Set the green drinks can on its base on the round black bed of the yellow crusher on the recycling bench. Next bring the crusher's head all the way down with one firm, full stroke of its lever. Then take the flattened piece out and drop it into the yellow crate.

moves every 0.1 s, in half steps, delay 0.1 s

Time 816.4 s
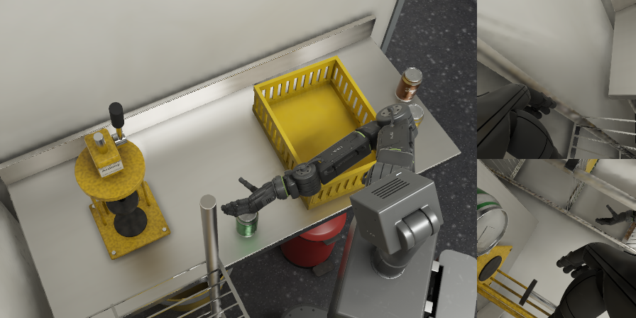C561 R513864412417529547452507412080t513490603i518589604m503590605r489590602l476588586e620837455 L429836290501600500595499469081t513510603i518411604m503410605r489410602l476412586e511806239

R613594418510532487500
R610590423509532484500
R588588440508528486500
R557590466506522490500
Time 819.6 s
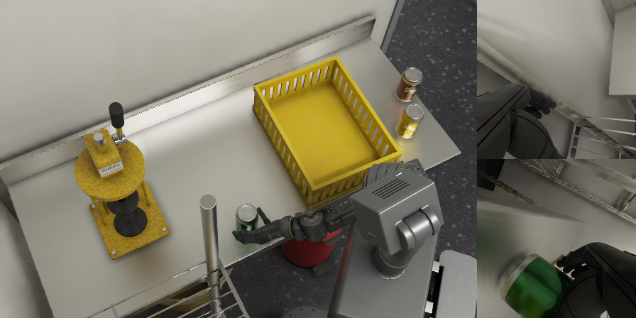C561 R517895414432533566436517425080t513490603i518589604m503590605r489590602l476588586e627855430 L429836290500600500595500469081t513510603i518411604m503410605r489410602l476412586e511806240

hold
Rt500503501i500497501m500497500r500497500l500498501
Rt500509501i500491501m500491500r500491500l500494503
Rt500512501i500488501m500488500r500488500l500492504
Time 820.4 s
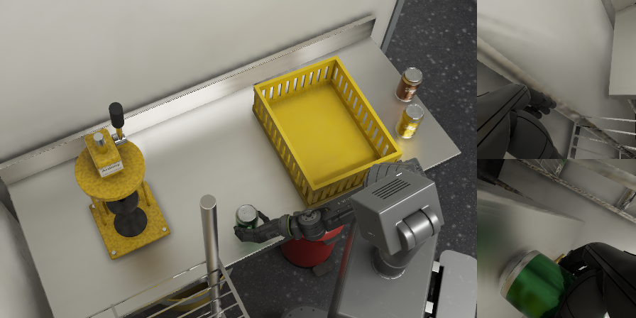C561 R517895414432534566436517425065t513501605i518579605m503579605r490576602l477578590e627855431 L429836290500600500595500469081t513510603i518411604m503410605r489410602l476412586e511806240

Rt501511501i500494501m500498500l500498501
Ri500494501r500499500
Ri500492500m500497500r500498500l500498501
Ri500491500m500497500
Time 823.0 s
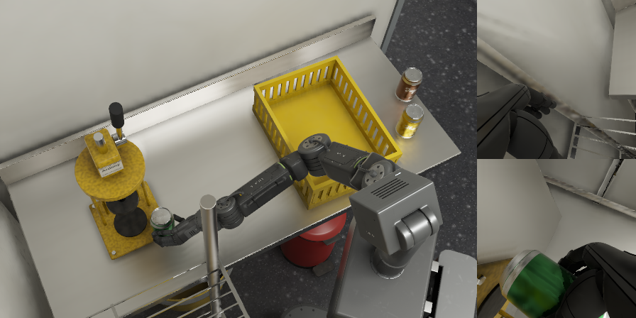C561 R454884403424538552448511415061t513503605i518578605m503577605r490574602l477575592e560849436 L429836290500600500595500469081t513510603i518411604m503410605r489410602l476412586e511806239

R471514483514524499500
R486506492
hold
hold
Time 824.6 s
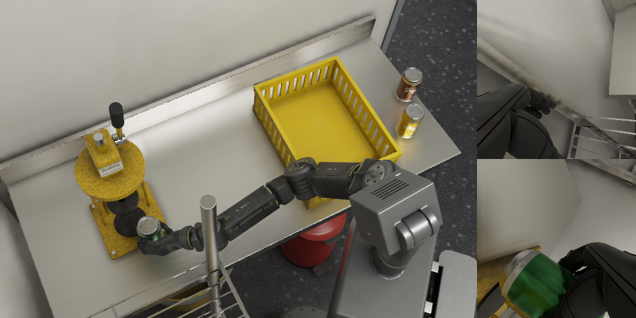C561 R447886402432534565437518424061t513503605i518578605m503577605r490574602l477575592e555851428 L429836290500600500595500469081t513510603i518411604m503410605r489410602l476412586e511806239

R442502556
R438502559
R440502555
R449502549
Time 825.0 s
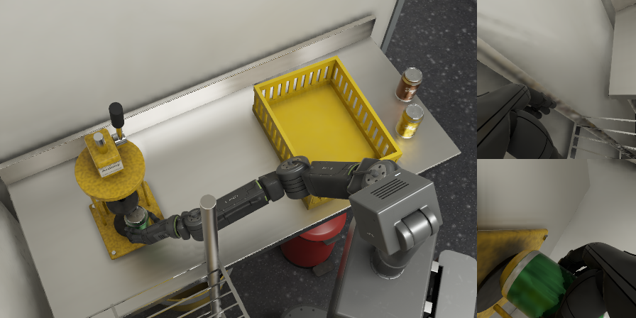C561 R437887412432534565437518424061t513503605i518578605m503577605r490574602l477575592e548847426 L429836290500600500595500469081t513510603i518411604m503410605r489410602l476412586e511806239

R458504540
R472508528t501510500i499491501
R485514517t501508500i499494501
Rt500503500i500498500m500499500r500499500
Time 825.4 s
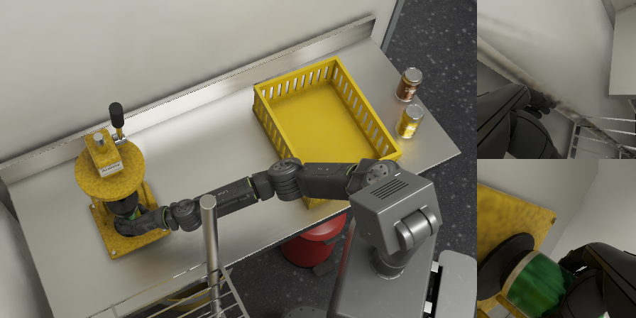C561 R431889417432534565437518424061t513503605i517578606m503577605r490574602l477575592e543844423 L429836290500600500595500469081t513510603i518411604m503410605r489410602l476412586e511806239

R501506503t500499500i501500500m500501500r500501500
Rt500499500i501501500m500502500r500502500l500501499
Rt500498500i500502500m500503500r500503500l500502499
Rt500498500i500503500m500503500r500503500l500504499
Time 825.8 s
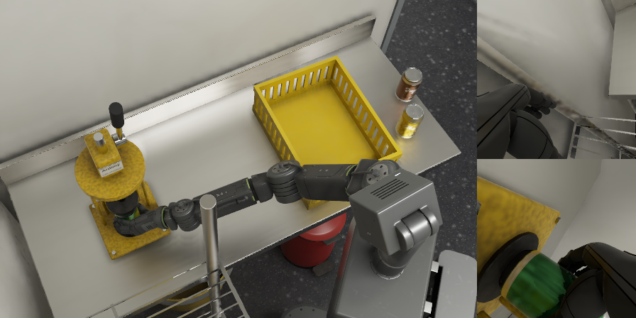C561 R430890417432534565437517424066t513501605i518580605m503579605r489576602l477576591e543844422 L429836290500600500595500469081t513510603i518411604m503410605r489410602l476412586e511806239

Rt500494500i500505500m500507500r500507500l500507497
Rt500492499i500506500m500509500r500510500l500510495
Rt500493499i500505500
Rt500495499i500503499r500507500
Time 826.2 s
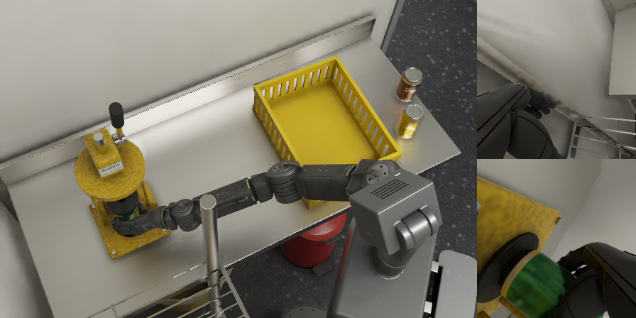C561 R430890417432534565437518424080t513493604i518587605m503587606r489585602l477585587e543844422 L429836290501600500595500469081t513510603i518411604m503410605r489410602l476412586e511806239

Rl499502499
hold
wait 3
R521496487
R540496470
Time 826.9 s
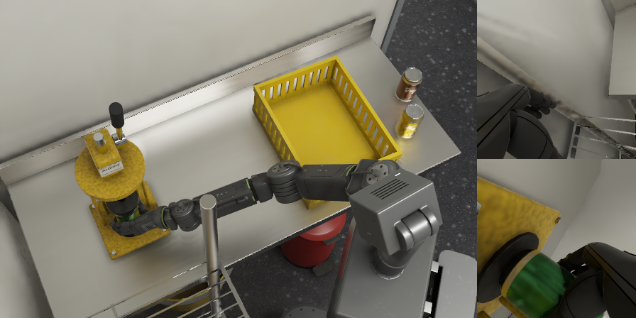C561 R430890417432534565437518424080t513491604i518584606m503588605r489589602l476587586e544845423 L429836290501600500595500469081t513510603i518411604m503410605r489410602l476412586e511806239

R563492451
R578486441499500502500
R586474439495498501500e554524534
R588458445488496500500i500504499
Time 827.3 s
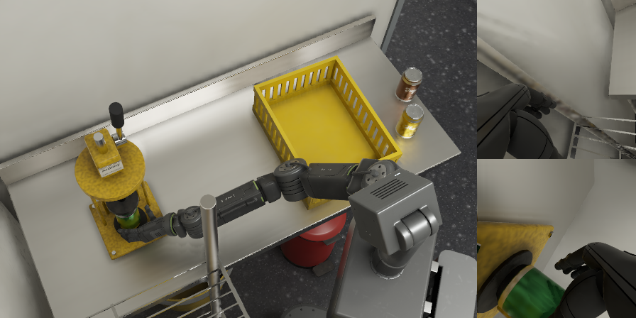C561 R442888408432534564437517424080t513491604i518584606m503588605r489589602l476587586e552850427 L429836290501600500595500469081t513510603i518411604m503410605r489410602l476412586e511806239

R586426464471490497500
R584396482453486493500t500502501i499500500m500498500r500498500l500499501
R582368502438482492500t500507501i500492500m500492500r500492500l501495503
R581352512430484489500t500512501i500488501m500488500r500489500l501492504
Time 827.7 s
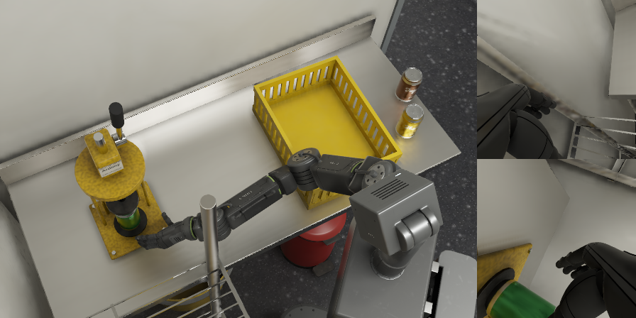C561 R455874403429549551442501418080t513492604i517584606m503586605r489586602l476586587e561846441 L429836290501600500595499469081t513510603i518411604m503410605r489410602l476412586e511806239

R575344518425488486500i500490500m500488500r500489500
R570342522421492484500i500492499m500490500r500489500l500492503
R563340527418500482500t500504499i500497500m500495500r500496500l500493502
R555338532415508483500t500503498i500497500m500496500r500496500
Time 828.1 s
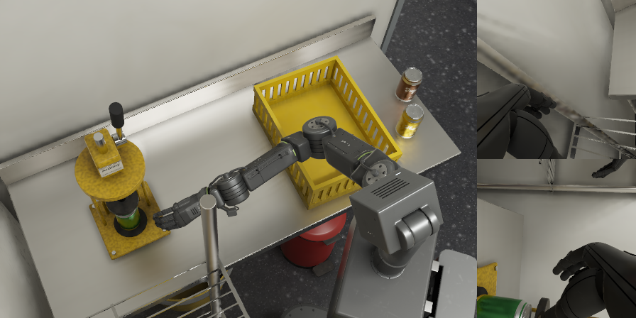C561 R467849405432570521445470422056t513504605i518572605m503572605r489573602l477576591e569832457 L429836290501600500595500469081t513510603i518411604m503410605r489410602l476412586e511806239

R545336538413518482500t500499500i500497500e540428551
R535336543411524483500t500511500i500490499m500495499
R523338548407532485500t500503500i500499500m500499500
R512340551403536488500t500510499i500498500m500498500
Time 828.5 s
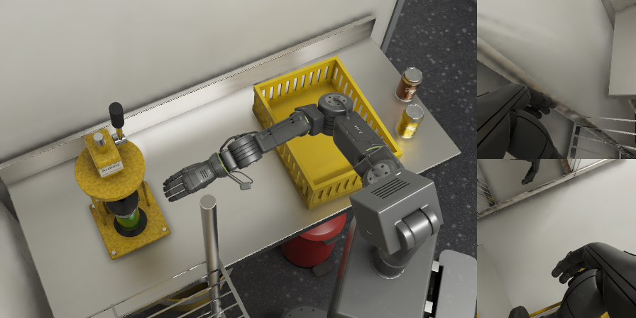C561 R473826410439579494435446447046t513509605i518566605m503569605r490571602l477573592e576822464 L429836290501600500595500469081t513510603i518411604m503410605r489410602l476412586e511806239

R500340551401538491500t500498499i500505500m500502500
R490342552402538494500
R478344550402534498500m500502500
R470346547402532501500
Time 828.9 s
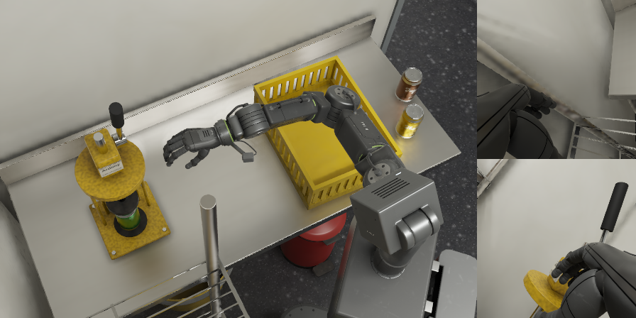C561 R473800417439571464425434497048t513509604i518570605m503570605r489571602l477573592e574820465 L429836290500600500595500469081t513510603i518411604m503410605r489410602l476412586e511806239

R460348541402524501500
R453350537404518502500
R447356532408512502500
R444364525413508503500e404476454
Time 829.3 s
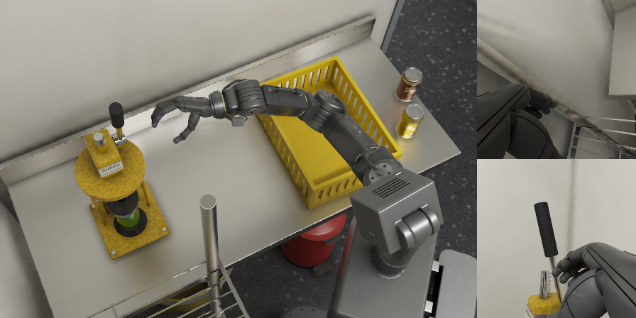C561 R465774423433544440427446542049t513508604i518571605m503571605r489571602l477573592e560820459 L429836290500600500595500469081t513510603i518411604m503410605r489410602l476412586e511806239

R441384510425504502500
R441410491441500503500
R439442469460500502500
R438470452476500502500
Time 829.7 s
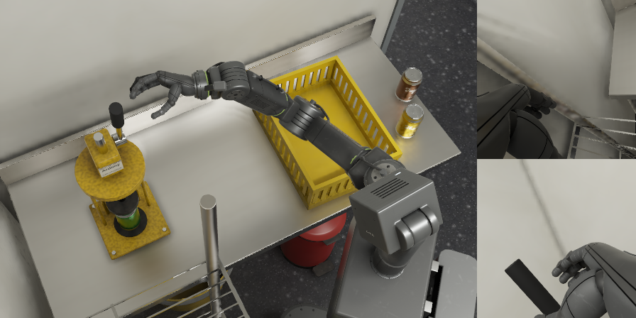C561 R455755424432516429428467561049t513508604i518571605m503571605r489571602l477573592e546815451 L429836290500600500595500469081t513510603i518411604m503410605r489410602l476412586e511806239

R438490443
R442502441t500504500i500497500m500497500r500497500l500497500
R452504447t500506500i500495500m500495500r500495500l500495500
R464506458i500495500m500495500l500495500
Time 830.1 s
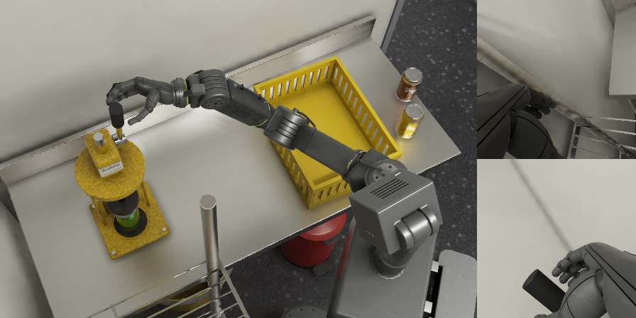C561 R445753415432511428428471563047t513510604i518569605m503569605r490570602l477571592e538814443 L429836290500600500595500469081t513510603i518411604m503410605r489410602l476412586e511806239

R482502476t500505500i500495500m500495500r500495500l500495500
R494500490t500504500i500495500m500495500r500495500l500495500
Ri500495500m500495500r500495500l500495500
Rt500503500i500495500m500495500r500494500l500495500
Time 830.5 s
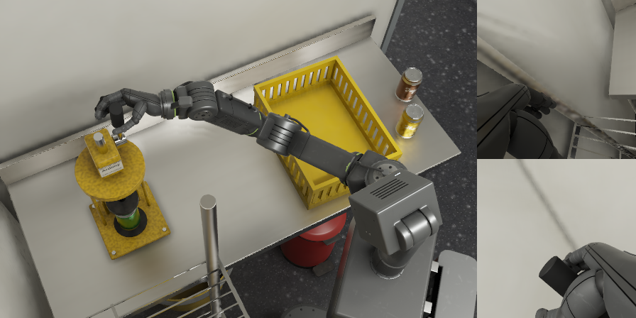C561 R441754411432510428428471564034t513516604i518563605m503563605r490564602l477565592e536814440 L429836290501600500595500469081t513510603i518411604m503410605r489410602l476412586e511806239

Rt500503500i500496500m500495500r500494500l500495500
Rt500503500i500496500m500495500r500494500l500495500
Rt500503500i500495500m500495500r500494500l500495500
Rt499503500m500495500r500494500l500495500
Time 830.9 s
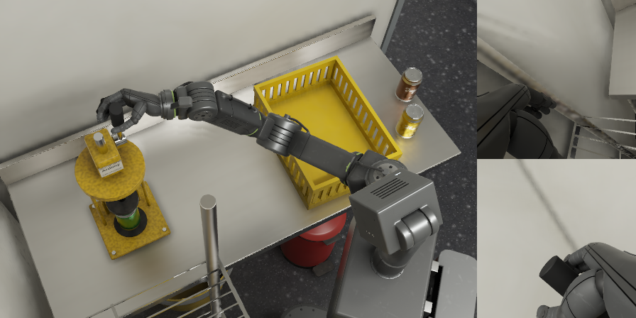C561 R441754411432510428428471564025t513519604i518558605m503557605r490557603l477559592e535814440 L429836290501600500595500469081t513510603i518411604m503410605r489410602l476412586e511806239

R505500503t499504500i500495500m500495500r500494500l500495500
Rt500504500i500495500m500495500r500494500l500495500
Rt500504500i500495500m500495500r500494500l501500500
Rt500504500i500495500m500495500r500494500l500501500
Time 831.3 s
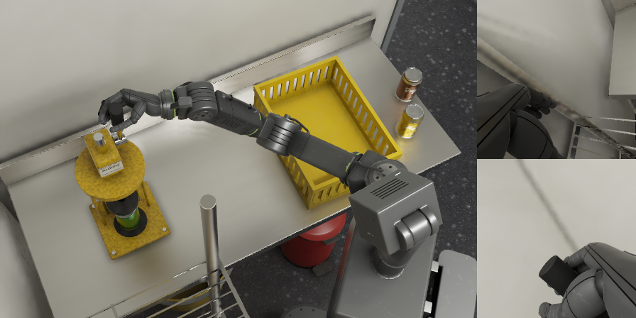C561 R440754411432511428428471564015t513523604i518552605m503551605r490549603l477554592e536814440 L429836290501600500595499469081t513510603i518411604m503410605r489410602l476412586e511806239

R505498503t500504500i500495500m500495500r500494499
Rt500504500i500495500m500495500
Rt500504500i500500499m500495500
Rt500504500i500501499r500499500
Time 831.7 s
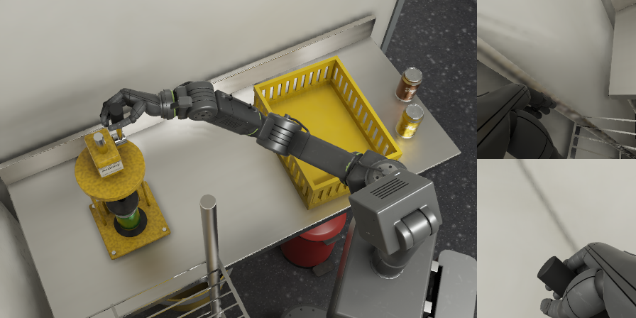C561 R440754411432511428428471564005t513528604i518547606m503544606r489543602l477555592e536814440 L429836290501600500595499469081t513510603i518411604m503410605r489410602l476412586e511806239

Rt500504500i500502500
Rt500504500
R508502493503502502500t500504500i500501500
R516508481510500506500t500504500
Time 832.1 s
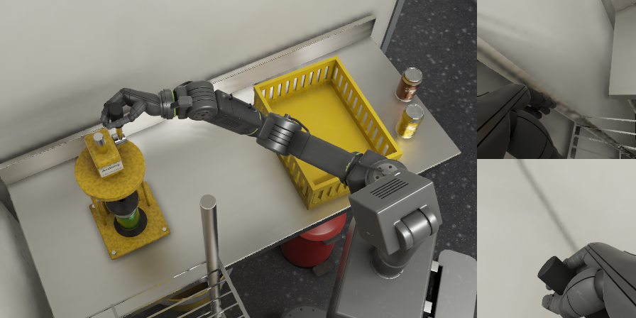C561 R441754411432511428428471564001t513532604i518550606m503542605r489543602l477555592e536814440 L429836290501600500595500469081t513510603i518411604m503410605r489410602l476412586e511806239

R523516465519500511500t500506498i500496499m500498499l500499500
R532526449529500514500t502517492i499489496m500495497r501497499
R536536438536500518500t504527484i499484493m501492495r501495498l501498500
R541544434541500521500t504526484i499484493m501492495r501494497l501497499
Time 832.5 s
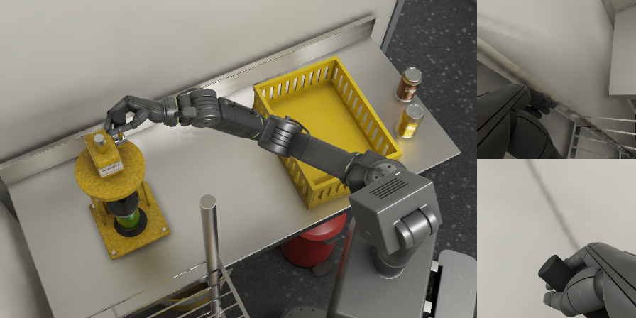C561 R443757405430515430431459560000t514538603i517547604m503540604r490543602l476555592e537818440 L429836290501600500595499469081t513510603i518411604m503410605r489410602l476412586e511806239

R542552432542500522500t503522487r501494497l501496499
R543560435544500523500t502520489
R546570429544498523500t502520488r500497499l500499500e528546504
R542570439544500523500t502521487m499496498r500499500
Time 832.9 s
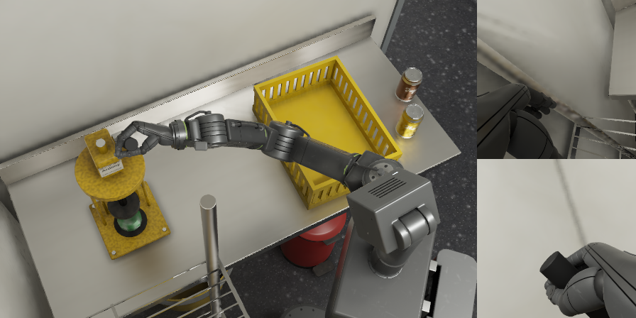C561 R448767394428523435437438547000t515541601i520547604m505538603r490541601l477553591e541826440 L428836290501600500595499469081t513510603i518411604m503410605r489410602l476412586e511806239

R540574447544500523500
R536578454544500523500
R534582457544500523500
R531586463544500523500i497485494r500497499
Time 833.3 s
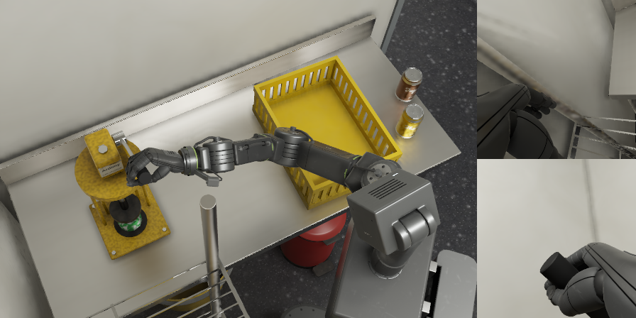C561 R453780385424529441447420528000t514542601i520547604m504537603r490542602l477555592e546833441 L428836290501600500595499469081t513510603i518411604m503410605r489410602l476412586e511806239

R528588468544498523500
R524588475544500523500
R522584483541500521500
R519578488536500521500
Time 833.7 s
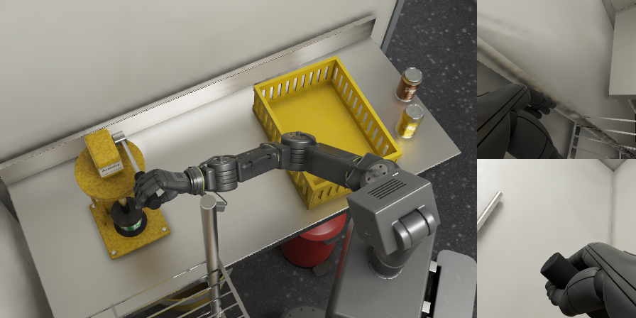C561 R456795380421533449458409506000t514542601i518548605m504537603r489542602l476555592e552839441 L429836290501600500595499469081t513510603i518411604m503410605r489410602l476412586e511806239

R516566493529500517500
R514556496524500514500
R513544498521500512500
R512534500516500509500
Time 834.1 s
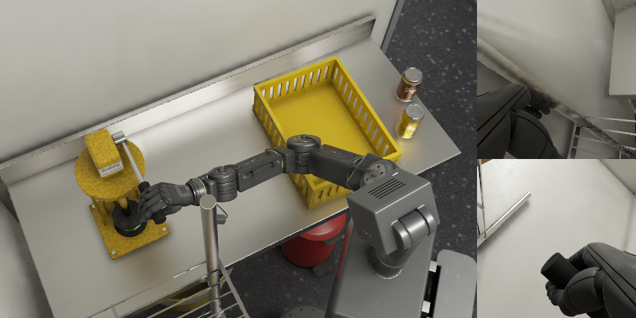C561 R456806378418534455467406489000t514542601i518548605m504537603r489542602l476555592e556842442 L428836290501600500595499469081t513510603i518411604m503410605r489410602l476412586e511806239

R511524502512502507500
hold
Ri499483493m500495498r501496498
Rt503519488i499482492
